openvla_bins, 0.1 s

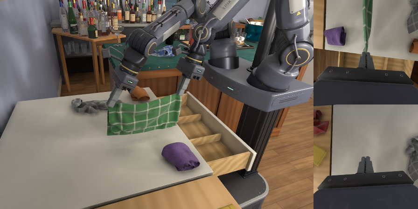R -155 -6 686, -50 83 25, -39 -47 79, 2. L 90 -49 783, -33 87 36, -38 -47 79, 2. Base. Camera 1301, 4 -87 -49

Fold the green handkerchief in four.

127 131 130 127 127 126 1 127 131 130 127 127 126 0 128 128 128
